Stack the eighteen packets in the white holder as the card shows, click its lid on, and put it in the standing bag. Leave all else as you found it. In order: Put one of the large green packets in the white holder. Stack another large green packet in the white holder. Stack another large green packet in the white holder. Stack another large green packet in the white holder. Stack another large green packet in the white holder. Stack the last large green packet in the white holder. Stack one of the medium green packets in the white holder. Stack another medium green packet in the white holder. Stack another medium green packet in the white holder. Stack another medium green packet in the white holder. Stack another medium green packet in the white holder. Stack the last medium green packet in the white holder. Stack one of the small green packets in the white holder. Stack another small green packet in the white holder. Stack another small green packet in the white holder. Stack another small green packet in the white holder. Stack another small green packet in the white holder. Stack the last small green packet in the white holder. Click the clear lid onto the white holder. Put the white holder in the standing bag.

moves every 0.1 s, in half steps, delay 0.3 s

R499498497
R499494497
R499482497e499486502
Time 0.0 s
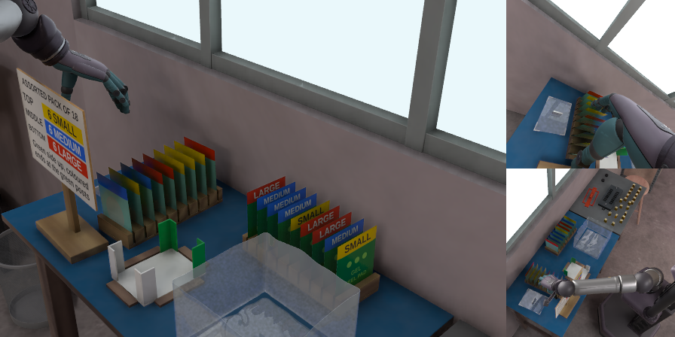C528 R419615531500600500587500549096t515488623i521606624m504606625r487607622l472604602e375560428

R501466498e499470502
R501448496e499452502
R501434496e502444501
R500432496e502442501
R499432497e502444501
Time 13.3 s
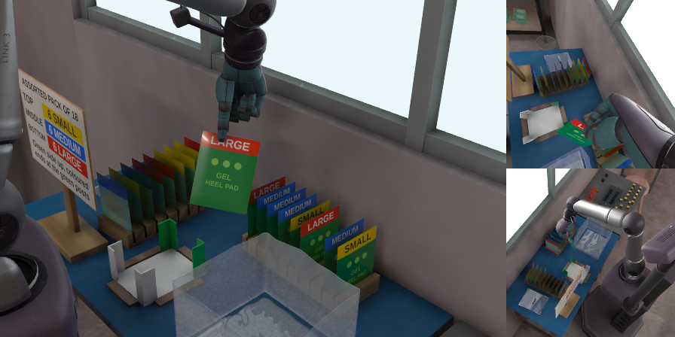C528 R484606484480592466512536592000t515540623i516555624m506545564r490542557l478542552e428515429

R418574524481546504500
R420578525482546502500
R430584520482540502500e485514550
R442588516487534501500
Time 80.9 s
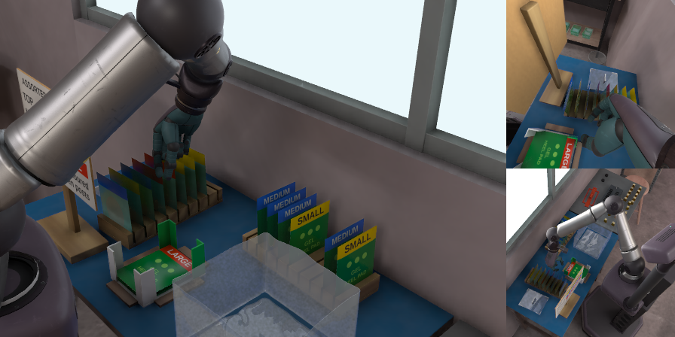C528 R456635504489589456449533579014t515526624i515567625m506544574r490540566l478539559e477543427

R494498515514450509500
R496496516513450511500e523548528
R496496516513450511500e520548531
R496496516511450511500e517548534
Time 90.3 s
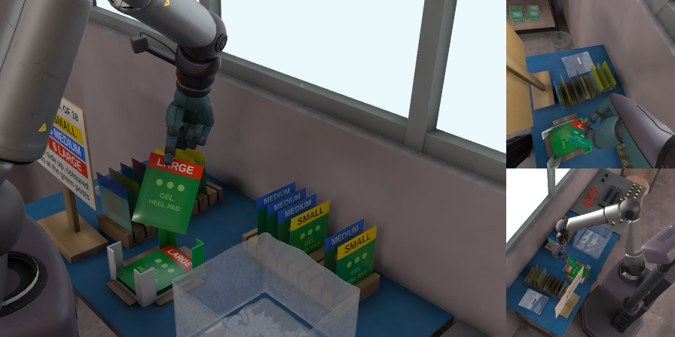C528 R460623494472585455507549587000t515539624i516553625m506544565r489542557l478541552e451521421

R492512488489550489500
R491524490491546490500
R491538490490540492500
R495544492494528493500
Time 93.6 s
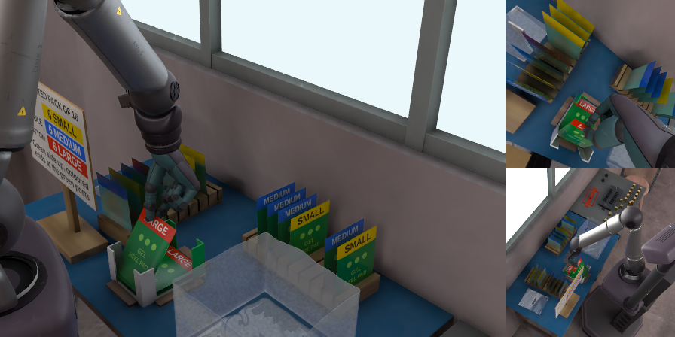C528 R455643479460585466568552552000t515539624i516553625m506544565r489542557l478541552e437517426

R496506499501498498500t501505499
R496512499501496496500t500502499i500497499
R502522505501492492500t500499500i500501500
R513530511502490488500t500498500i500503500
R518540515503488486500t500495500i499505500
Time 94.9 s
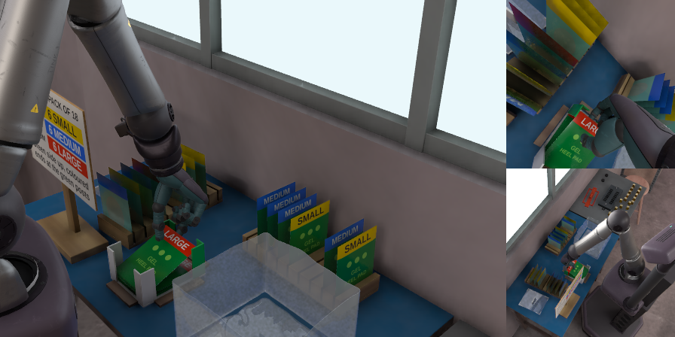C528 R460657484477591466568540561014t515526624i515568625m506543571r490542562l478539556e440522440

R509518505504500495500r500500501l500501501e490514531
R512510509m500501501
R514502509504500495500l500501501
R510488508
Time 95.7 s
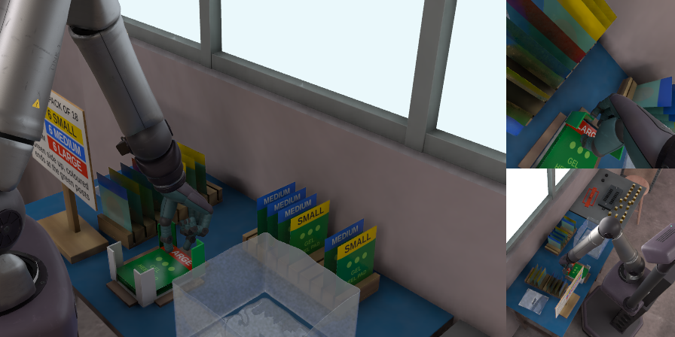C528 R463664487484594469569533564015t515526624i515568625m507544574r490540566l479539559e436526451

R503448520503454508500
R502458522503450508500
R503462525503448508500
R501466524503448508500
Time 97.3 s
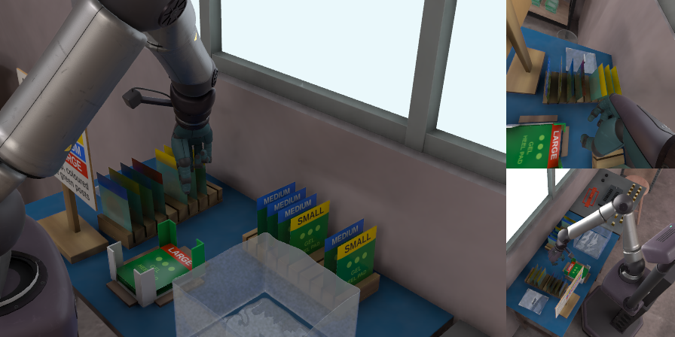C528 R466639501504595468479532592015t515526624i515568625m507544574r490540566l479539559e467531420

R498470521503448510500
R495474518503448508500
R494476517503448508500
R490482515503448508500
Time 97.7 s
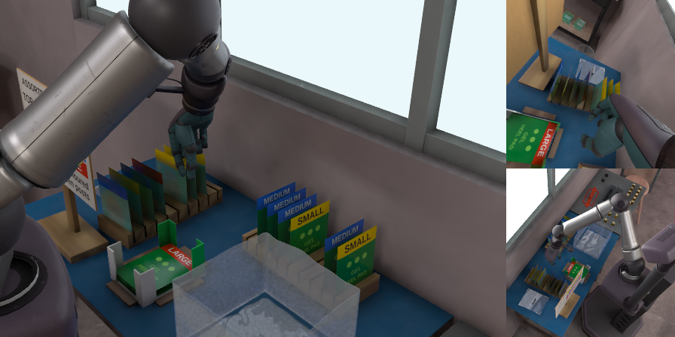C528 R467634505508596472452529583015t515526624i515568625m507544574r490540566l479539559e476539418

R488484515503446508500
R486488514503446508500
R485490511503448508500
R481494510503448508500
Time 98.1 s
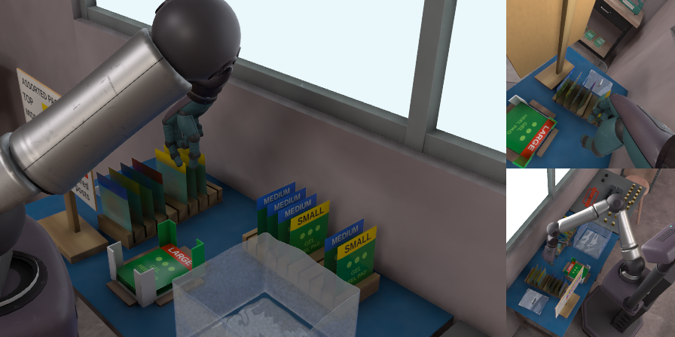C528 R466631508511596476429525566015t515526624i515568625m507544574r490540566l479539559e481546421

R479496509503448508500e519544533
R477498508503448508500
R476500508503448508500
R474500505503448508500
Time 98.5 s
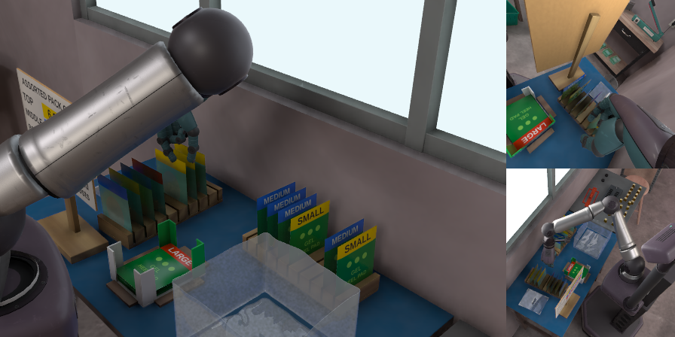C528 R464630511513597482412520543015t515526624i515568625m507544574r490540566l479539559e484552425

R474500505503448508500
R474500505503448508500
R476502506503448508500
R476502508502448507500
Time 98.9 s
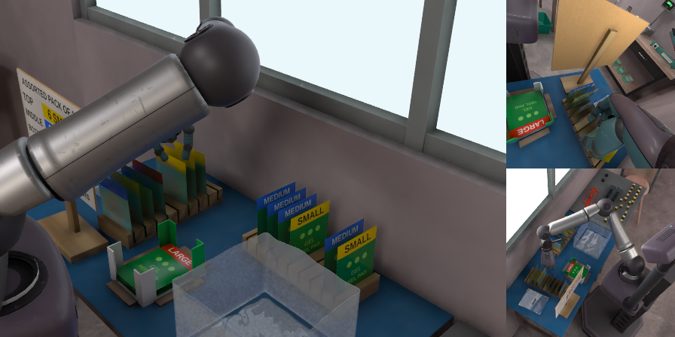C528 R460630513514598488403516517015t515526624i515568625m507544574r490540566l479539559e487558431

R476502508502448507500
R476500508503446508500
R476502506503446508500
R476502506503448508500e494532545
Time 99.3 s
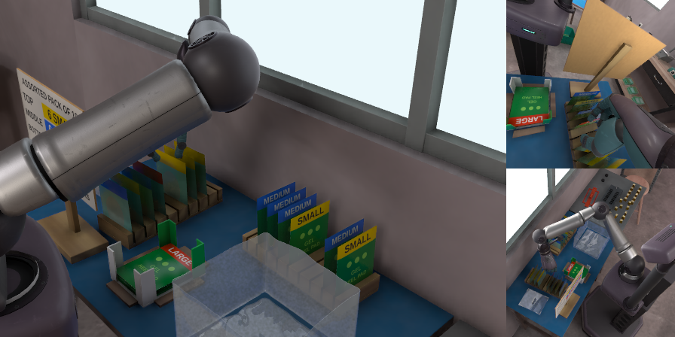C528 R456630514512599493401512489015t515526624i515568625m507544574r490540566l479539559e487562437

R476502506503448508500e492530544
R476502508503448508500
R476500506503448508500
R476502506502450507500
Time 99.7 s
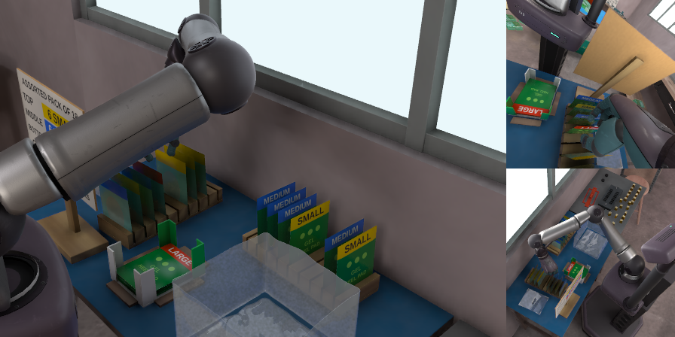C528 R452631516509600498408508461015t515526624i515568625m507544574r490540566l479539559e486566444

R479506505502454507500
R485516505502466505500
R491526501501478503500
R496522499
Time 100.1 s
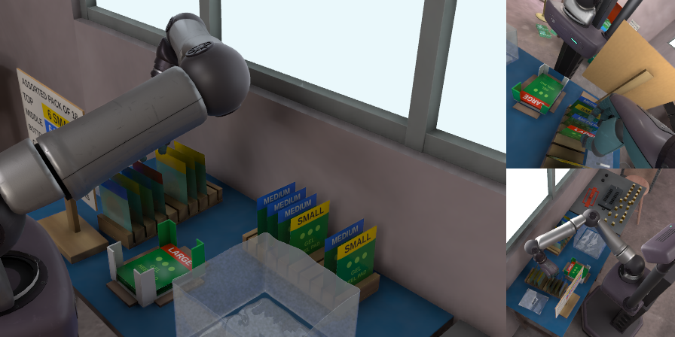C528 R449631518505600502422505437015t515526624i515568625m507544574r490540566l479539559e484570451

hold
hold
R499500497
hold
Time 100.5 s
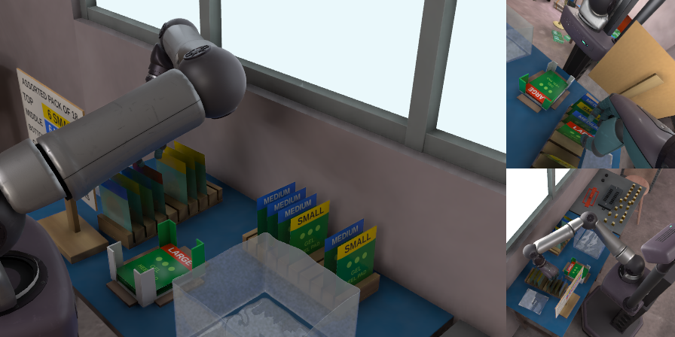C528 R447635518503600503431504428015t515526624i515568625m507544574r490540566l479539559e482572455

hold
R499504497t500510500i500490500
R499512497t500503500i500498500m500500499r500500499
R501520498502502501500t500502500i500497500m499500500r501500500
R500526500t500503500i500495500r501500500
R502526501t500503500i500496500r500500501
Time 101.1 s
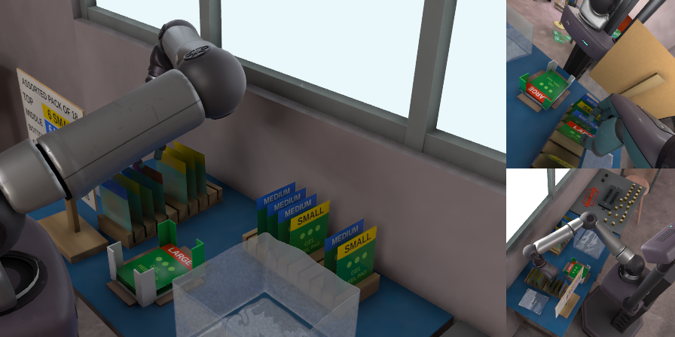C528 R447635518503600503431504428012t515528624i515566625m507544574r490540566l479539559e482572455

R502524501500500500500t500503500i500495500r499500500
Rt500499500i500499500
Rt501504499i501495499m501500499r500500498l500500499
Rt500503500i500499500m501500500r501500500l500500501
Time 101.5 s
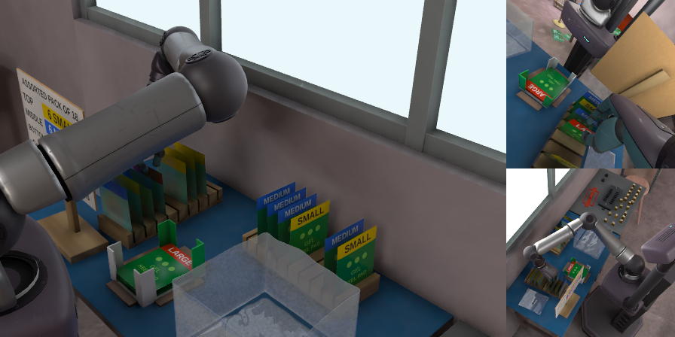C528 R447639519503600503430504428004t515533624i516560625m506544574r491540566l479539559e483574455

Ri500497499r500500499l501500500
Rt500504499i501494498m500500497r500501498l500500498
Rt499500500i500499500m499500500r499500500l500499500
Rt500503500i500499501r500500501l500500501
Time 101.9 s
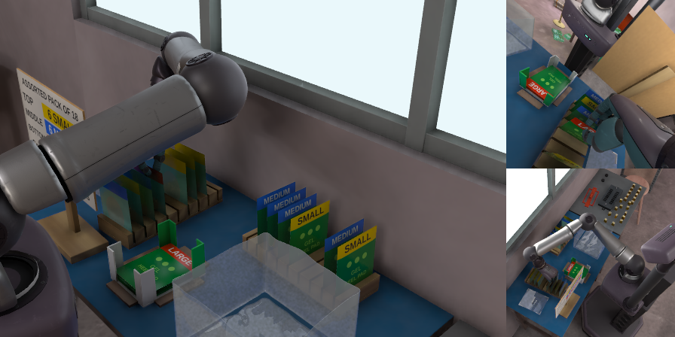C528 R447641519503600503431504428000t515536624i516556625m506544574r490540565l479539559e483575456

Rt500501500i500501500l500500501
Rt501507498i501495498m500500498r500500498l500501498
Rm501500497r500500497l501500497
Rr500500497l501500497
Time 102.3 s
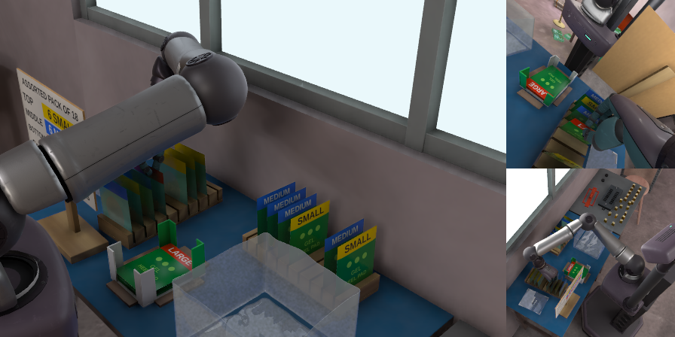C528 R447641519503600503431504428000t515538624i516555625m506543573r490540565l479539559e483575456

Rm500500497r500500497l501501498
Rt500504499m500500497r500500497l500500498
R499486497m500500497l500500498
R498470495m500500497r500501497l500500498
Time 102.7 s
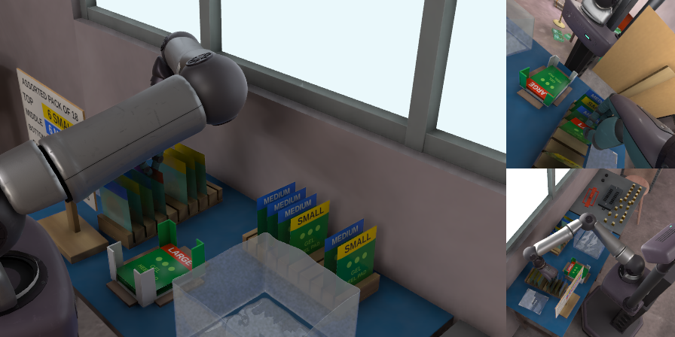C528 R447641519503600503431504428000t515539623i517554624m507544571r490540562l479539556e483575456

R498442495e496478494
R502418490500502500500m500500497l500501498e496468488
R522410472499508497500e505460465
R545412449497518497500m500501498r499501499l500501499
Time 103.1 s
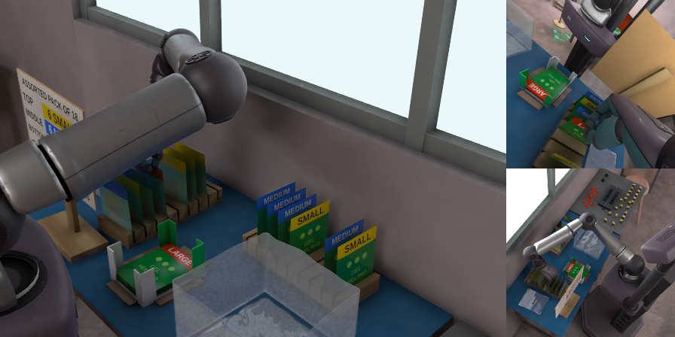C528 R447639519503600503431504428000t515539624i517554624m506544567r490541559l479540554e483574455

R563428430493528495500
R567444425491538495500
R548464441490544492500
R527480463488548491500
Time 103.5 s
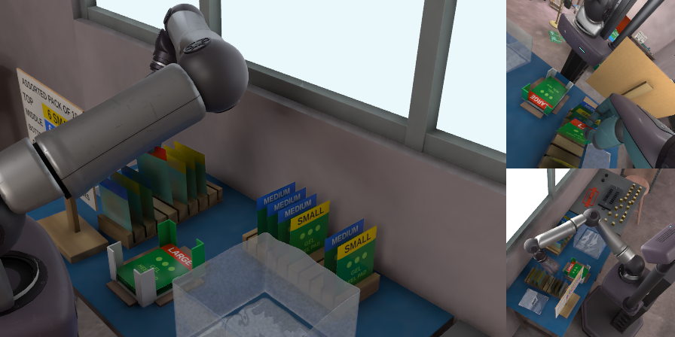C528 R451625514504600502427505432000t515539624i517554624m506544564r490542558l478541552e483568451

R508490479488550491500
R501494487488550491500
R498496489490550492500
R498496489490550492500e501484475
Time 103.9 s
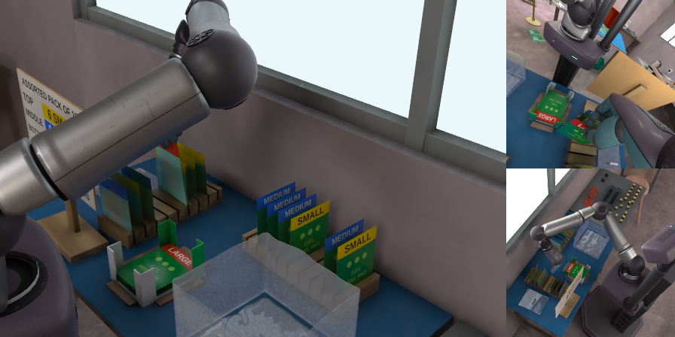C528 R459620506508600495413505451000t515539624i517554624m506545564r490542558l478541552e486562439

R497496490491550490500
R497496490488550491500
R497496490488550491500
R499496491490552492500
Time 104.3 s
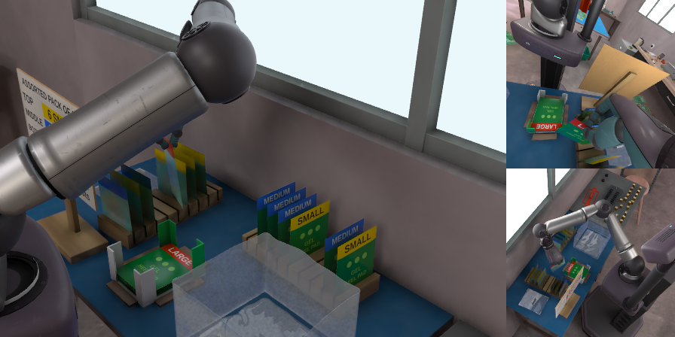C528 R459619504510599487403507476000t515539624i517554624m506545564r490542558l478541552e486558434

R499496491491552490500
R499496491491552490500
R497496490491550490500
R499496491490550492500
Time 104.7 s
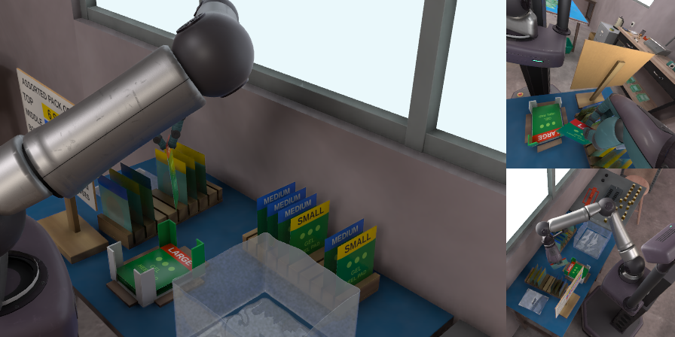C528 R459619503510597478401511503000t515539624i517554624m506545564r490542558l478541552e485555430

R499496491490550492500t501505499
R499496491490550492500
R500498489488550491500e481470476
R498500489488550491500e481470476
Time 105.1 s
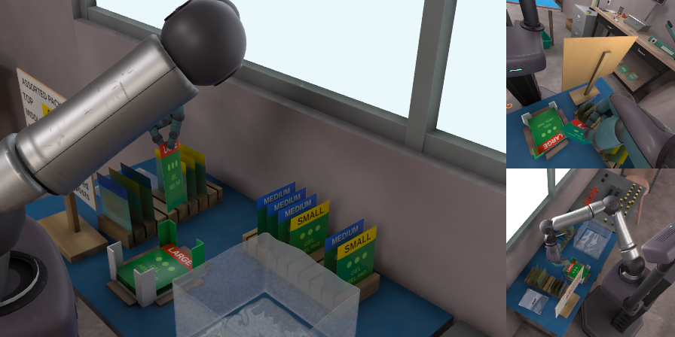C528 R459618501508595470406517529000t515539624i517554624m506545564r490542558l478541552e483549426

R500500489489552489500e479468477
R500502489491552490500e474466477
R500502489491552490500
R500502489490550492500
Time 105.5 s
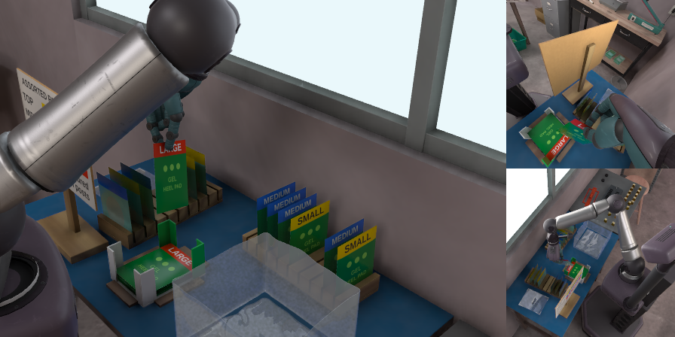C528 R458618500503593462418524552000t515539624i517554625m506545564r490542558l478541552e479544422

R500504489490550492500
R502504490488550491500
R500506489489550489500
R500506489491550490500
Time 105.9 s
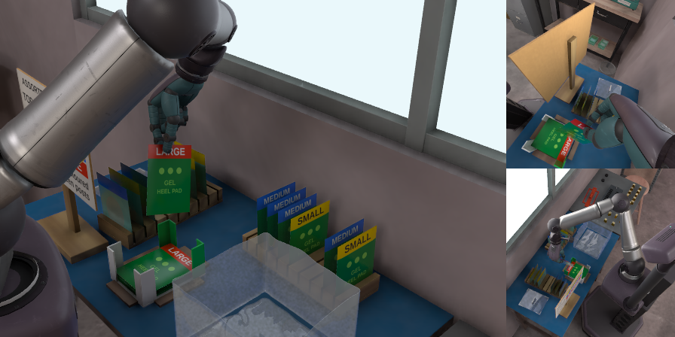C528 R458618498496590457437531571000t515539624i517554625m506545564r490542558l478541552e475539419

R500508489491550490500
R500508489491552490500
R500508489488552491500
R500508489488550491500
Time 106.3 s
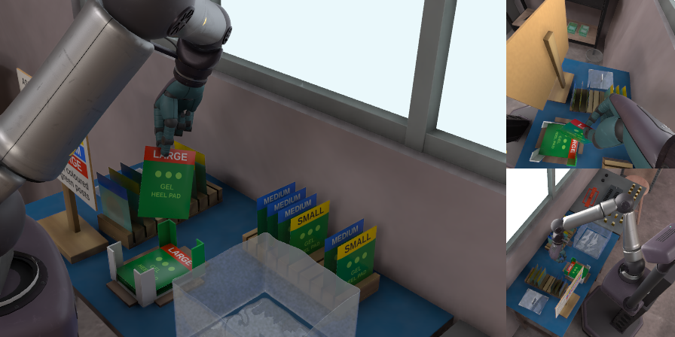C528 R458620497488588454461538584000t515539624i517554625m506545564r490542558l478541552e469533417

R501508487488550491500
R501508487491550490500
R501508487491550490500
R501508487491550490500
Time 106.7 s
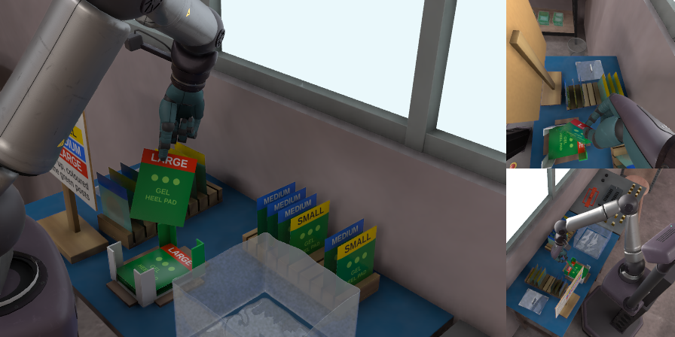C528 R458621496479586453487545588000t515539624i517554625m506545564r490542558l478541552e462527417

R501508487488550491500
R501506487488552491500
R501508487489552489500
R501510487491550490500
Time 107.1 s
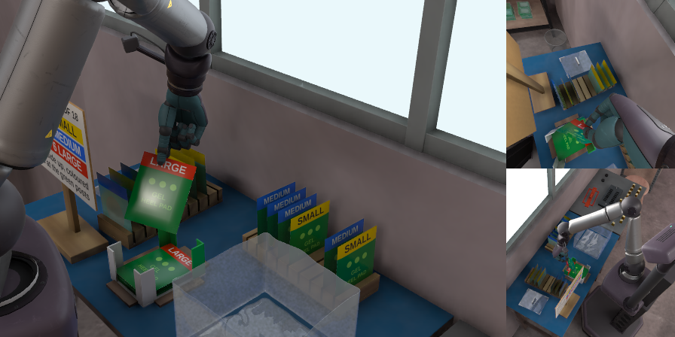C528 R458622494471585455514550586000t515539624i517554625m506545564r490542558l478541552e455523417

R501522487491546490500
R500536489492540493500
R499544491493528495500t502505498e508506518
R498544495497516497500
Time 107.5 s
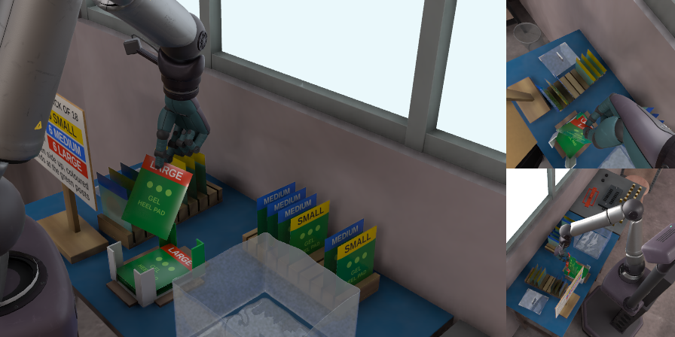C528 R458624493463584460539553575000t515539624i517554625m506545564r490542558l478541552e448520419

R500530496
hold
hold
hold
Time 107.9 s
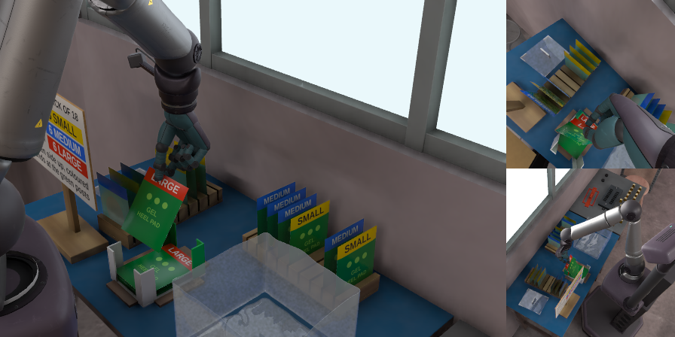C528 R458631492459583463551555566000t516539624i517554625m506545564r490542558l478541552e448520421

R499500497
hold
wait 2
R504506489499498502500
R510514480500496504500
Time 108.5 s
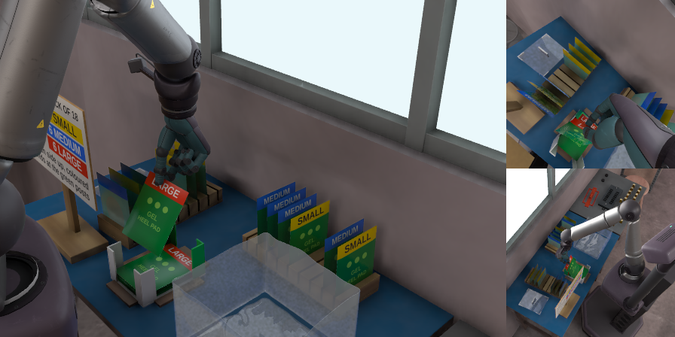C528 R458632492460584463552554566000t516539623i517554625m506545564r490542558l478541552e449520422

R520528465
R524536455
R516536457
R505532464
R493522474
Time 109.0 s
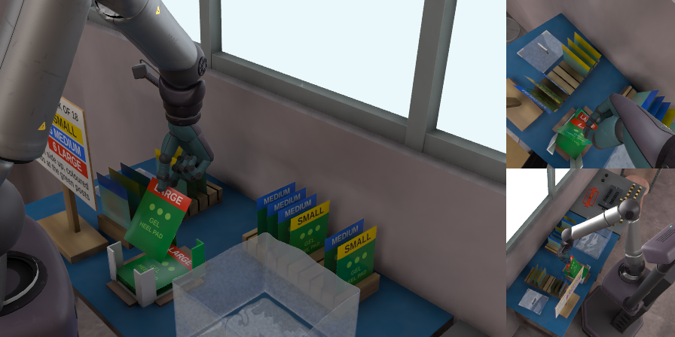C528 R460635489459583462550555567000t516539623i517554625m506545564r490542558l478541552e450521421

R487512478
R480504484
R475500486
R475500488499504497500
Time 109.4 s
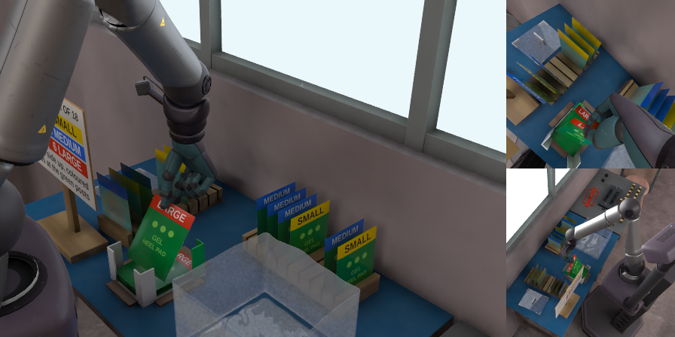C528 R460640483458583462549555567000t516539623i517554625m506545564r490542558l478541552e452522420

R477502487497508497500
R482504485492514493500
R487508484489522489500
R489508485487524489500
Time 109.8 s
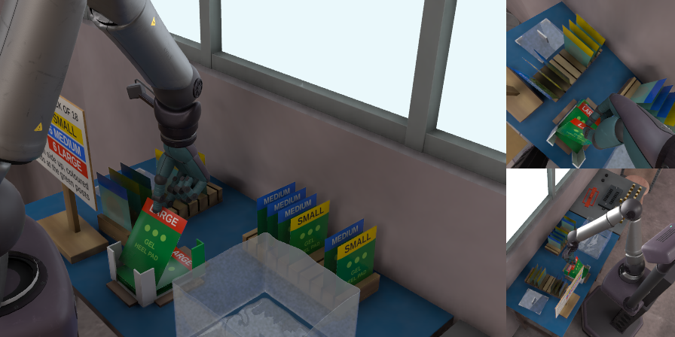C528 R457640482459583462550555566000t516539623i517554625m506545564r490542558l478541552e450521420

R492508488487524489500
R495504492t500505498i500496499
hold
hold
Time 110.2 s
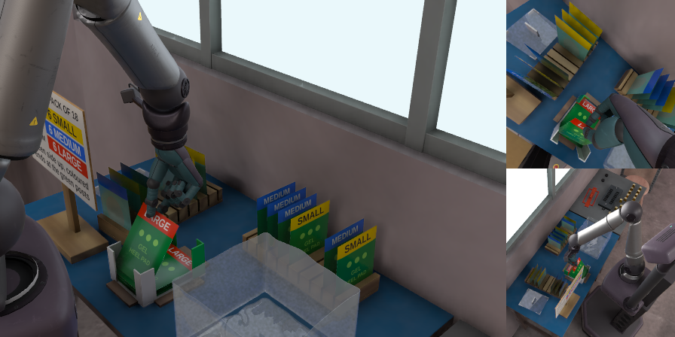C528 R455642479459583462560556557000t516539623i517554625m506545564r490542558l478541552e446519422

hold
hold
R498506499501498496500t501504499i501497499
R500514500502498494500t500501500i500499500
R506524507505496491500t500499500i500501500
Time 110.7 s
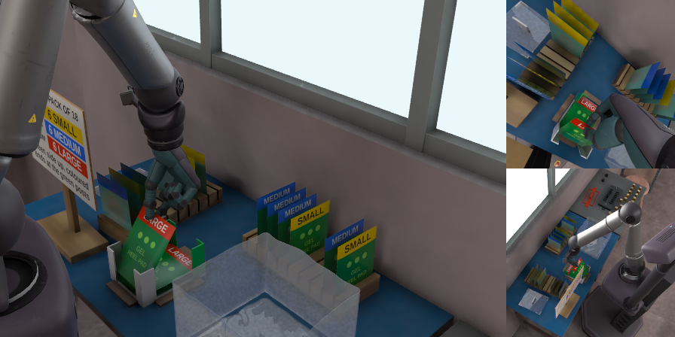C528 R455642479459583462564556552000t515540623i516554625m506545564r490542558l478541552e444519424

R513530511507494488500t500497500i499503500
R518538515508492486500t500495500i499505500
R519544518508492484500t500488501i499512500m500500502r500498503l501498502
R521548519509492482500m500497505r501497504l501498503
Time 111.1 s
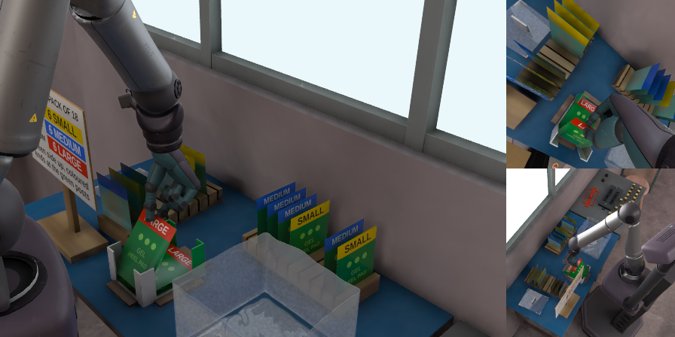C528 R455644480461584462565554554000t515539623i516555625m506545564r490542558l478541552e444519425

R518552515509494482500m500499504r500499506l500499506
R515554512508494484500r500500504
R510554508509494486500m500500502r500501503e494518560
R507548505509496486500m500500502r500500502e487516557
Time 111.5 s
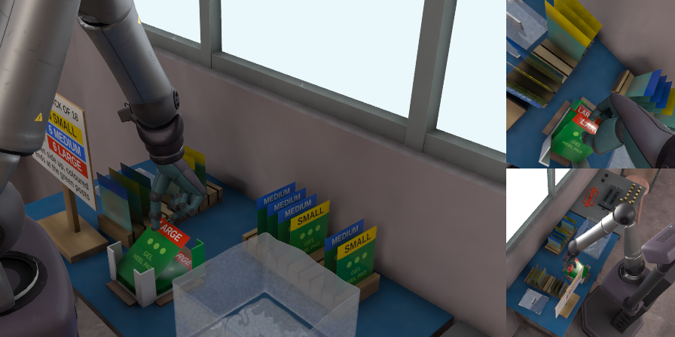C528 R458651482470588464567546558011t515529624i515565625m507544566r490540560l479539554e446521431

R503540503509498488500m500500502r500500502l501500501e479514554
R505528504m500500502
R508518507m500500502
R512510509503500497500m500500502
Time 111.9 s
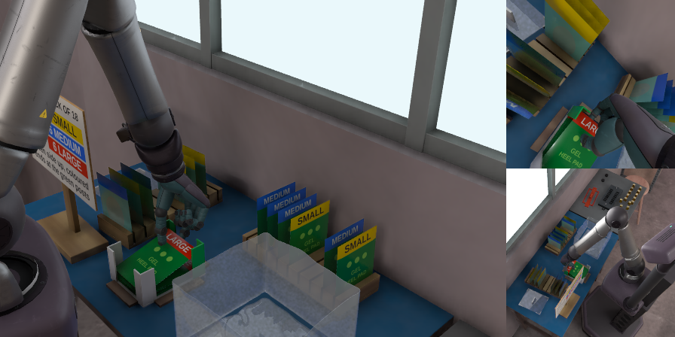C528 R461660485478592468568538562014t515526624i515568625m507543570r490540565l478540559e445524440

R514502509503498497500m500500502
R508488507m500500502
R505472504503496499500
R502452507502488501500
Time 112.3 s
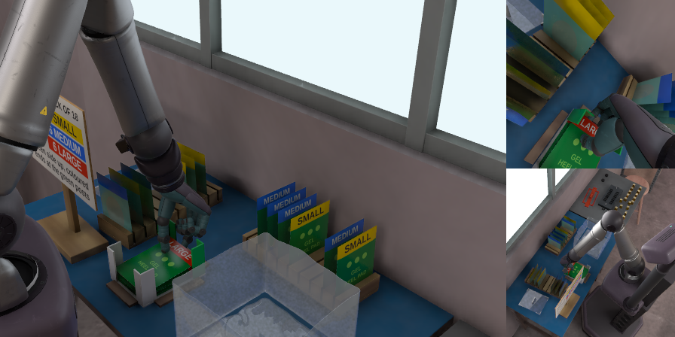C528 R462664486481593470569534563014t515526624i515568625m507543572r490540566l479539559e444526445

R498440510501476503500
R498442516503462503500
R498450521504454506500
R498460523504450506500
